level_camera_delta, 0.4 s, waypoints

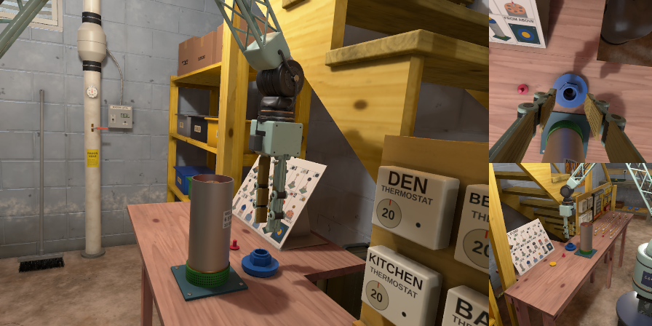R 74 249 748, -1 100 -1, 41 0 -91, 55. Camera 386, 1 15 99, 100 -7 0

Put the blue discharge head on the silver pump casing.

R506516502501501498500
